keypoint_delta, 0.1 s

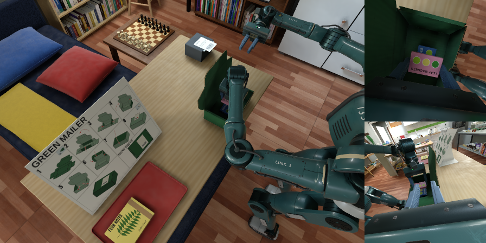R 280 677 806, -55 25 -80, -82 0 57, 29. L 222 816 625, 10 98 18, 83 2 -56, 74. Base. Camera 1704, 0 85 53, 100 0 0

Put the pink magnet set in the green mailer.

R500500500 L500527500494500504506500496 B500500500
